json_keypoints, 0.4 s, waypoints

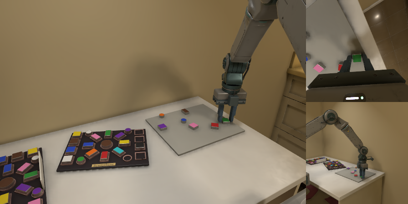R 560 -268 26, 0 2 -100, -39 -92 -1, 35. Base. Camera 31 319 469, 80 -40 -45, -45 -89 -1
{"arm": {"points": [560.2, -270.3, 146.2, 571.1, -243.1, 26.6, 549.4, -293.8, 25.8]}, "base": [0.0, 0.0, 0.000]}

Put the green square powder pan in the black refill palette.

{"arm": {"points": [559.6, -270.6, 149.4, 567.9, -249.4, 29.7, 551.3, -288.1, 29.1]}}
